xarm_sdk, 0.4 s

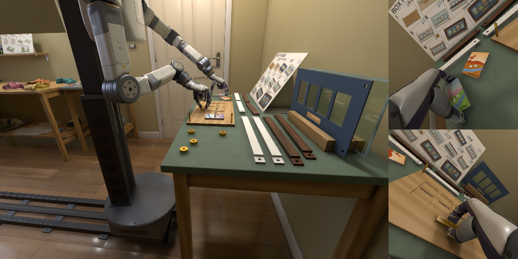R 397 -29 832, 16 -11 -98, 95 -27 19, 11, tips 15 32 124, 24 57 126, 6 59 125, -10 43 56, -22 42 51. L 537 311 815, 0 0 -100, -97 23 0, 92, tips 15 7 124, 23 -100 126, 7 -101 125, -10 -40 66, -21 -39 60. Base. Camera 299 -889 1078, 5 92 -40, 100 -6 -3
right.set_servo_cartesian([396.6, -28.6, 831.9, 169.2, 3.5, 73.6])
right.set_gripper_position(99)
right.move_thumb(14.9, 31.9, 124.1)
right.move_index(23.7, 57.5, 125.6)
right.move_middle(5.9, 58.7, 125.1)
right.move_ring(-10.3, 43.1, 56.0)
right.move_little(-22.1, 42.0, 50.6)
left.set_servo_cartesian([537.5, 311.4, 815.2, 179.9, 0.2, -103.5])
left.set_gripper_position(818)
left.move_thumb(15.2, 6.8, 124.4)
left.move_index(23.3, -100.3, 125.6)
left.move_middle(6.5, -100.9, 125.4)
left.move_ring(-10.0, -39.9, 65.9)
left.move_little(-21.5, -38.8, 59.7)
base.move(0.0, 0.0, 0.0)

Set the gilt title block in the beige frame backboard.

right.set_servo_cartesian([397.5, -30.4, 829.8, 173.7, 1.7, 74.8])
right.set_gripper_position(161)
right.move_thumb(14.7, 27.1, 124.4)
right.move_index(23.7, 61.9, 126.1)
right.move_middle(6.0, 63.2, 125.5)
right.move_ring(-10.6, 42.5, 55.8)
right.move_little(-21.8, 42.0, 50.5)
left.set_servo_cartesian([537.4, 311.4, 815.3, 179.9, 0.2, -103.5])
left.move_thumb(15.1, 6.8, 124.3)
left.move_index(23.4, -100.8, 125.3)
left.move_middle(6.5, -100.7, 125.5)
left.move_ring(-10.0, -39.9, 65.8)
left.move_little(-21.2, -38.8, 59.7)
